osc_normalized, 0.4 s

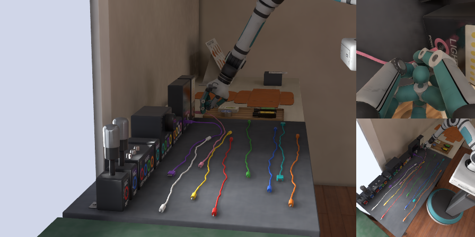R 684 -305 44, 48 0 -87, 27 -95 15, 12, tips 0 14 126, 10 -5 147, 4 9 147, 15 -10 104, 22 8 81. Base. Camera 359 1984 519, 19 -96 -21, -98 -19 0

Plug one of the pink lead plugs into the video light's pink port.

[0.023, -0.003, -0.005, 0.000, 0.000, 0.000, 0.73, 0.000, 0.000, 0.000, 0.036, -0.022, 0.005, 0.013, 0.047, 0.014, 0.000, 0.000, 0.000, 0.000, 0.000, 0.000, 0.000, 0.000, 0.000]
